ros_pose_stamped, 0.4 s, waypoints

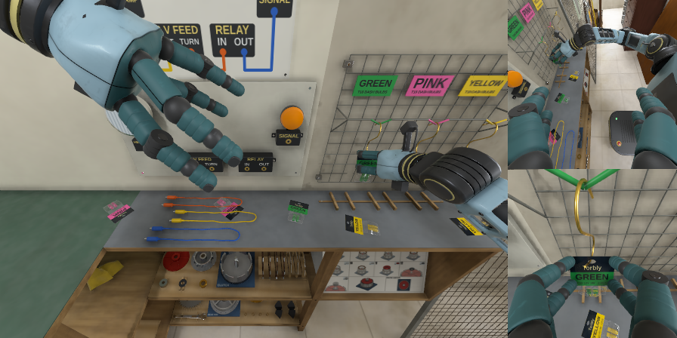R 570 -316 218, 88 0 -48, 0 -100 0, 44, tips 19 -30 131, 19 30 131, -19 30 131, -19 -31 131. L 334 33 428, 8 -77 -63, -100 -2 -9, 112, tips 19 66 131, 19 -66 131, -19 -66 131, -19 66 131. Base. Head 0 37. Camera 140 -1 516, 80 0 -61, 0 -100 0
right_pose: {position: {x: 0.5698, y: -0.3158, z: 0.2183}, orientation: {x: -0.859, y: 0.002, z: -0.512, w: 0.000}}
right_gripper: {position: 0.0440}
right_thumb: {thumb_x: 0.0189, thumb_y: -0.0305, thumb_z: 0.1308}
right_index: {index_x: 0.0186, index_y: 0.0297, index_z: 0.1308}
right_middle: {middle_x: -0.0186, middle_y: 0.0296, middle_z: 0.1309}
right_ring: {ring_x: -0.0186, ring_y: -0.0305, ring_z: 0.1310}
left_pose: {position: {x: 0.3336, y: 0.0330, z: 0.4285}, orientation: {x: 0.632, y: -0.645, z: 0.335, w: 0.270}}
left_gripper: {position: 0.1117}
left_thumb: {thumb_x: 0.0186, thumb_y: 0.0661, thumb_z: 0.1310}
left_index: {index_x: 0.0186, index_y: -0.0662, index_z: 0.1310}
left_middle: {middle_x: -0.0186, middle_y: -0.0662, middle_z: 0.1310}
left_ring: {ring_x: -0.0186, ring_y: 0.0662, ring_z: 0.1310}
base: {forward: 0.0000, left: 0.0000, turn_left: 0.000}
head: {pan: -0.001, tilt: 0.649}

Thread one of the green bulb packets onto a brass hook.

right_pose: {position: {x: 0.5703, y: -0.3154, z: 0.2174}, orientation: {x: -0.857, y: 0.002, z: -0.515, w: 0.000}}
right_gripper: {position: 0.0517}
right_thumb: {thumb_x: 0.0189, thumb_y: -0.0375, thumb_z: 0.1308}
right_index: {index_x: 0.0186, index_y: 0.0362, index_z: 0.1308}
right_middle: {middle_x: -0.0186, middle_y: 0.0366, middle_z: 0.1309}
right_ring: {ring_x: -0.0186, ring_y: -0.0366, ring_z: 0.1310}
left_pose: {position: {x: 0.3337, y: 0.0331, z: 0.4285}, orientation: {x: 0.632, y: -0.645, z: 0.336, w: 0.270}}
base: {forward: 0.0000, left: -0.0001, turn_left: 0.000}
